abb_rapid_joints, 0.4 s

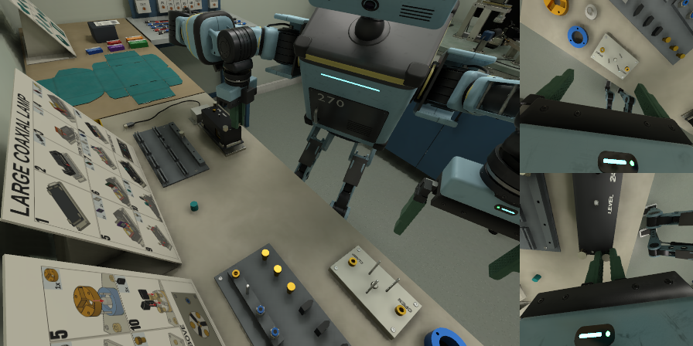R joints 134 56 -85 127 -77 97 -13, 406 -227 940, 1 1 -100, -100 8 -1, 13. L joints 145 32 -94 64 103 -106 32, 617 273 1049, 0 0 -100, 0 -100 0, 110. Torso joints 325. Base. Camera 912 133 1349, -63 -34 -70, -52 85 6
T_ROB_R: MoveAbsJ [134.1,55.6,-85.5,127.1,-76.5,96.7,-12.7], vmax, fine, tool0;
T_ROB_R: g_MoveTo 13.2;
T_ROB_L: MoveAbsJ [144.9,32.5,-93.9,63.7,103.3,-105.6,32.4], vmax, fine, tool0;
T_ROB_L: g_MoveTo 110.0;
Set_torso [324.8];
Set_base [0.0,0.0,0.0];

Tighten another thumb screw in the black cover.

T_ROB_R: MoveAbsJ [137.2,55.5,-88.8,126.8,-75.4,95.3,42.8], vmax, fine, tool0;
T_ROB_R: g_MoveTo 0.3;
T_ROB_L: MoveAbsJ [144.9,32.4,-93.9,63.6,103.3,-105.7,32.4], vmax, fine, tool0;
Set_torso [323.9];
Set_base [-0.1,0.0,0.0];
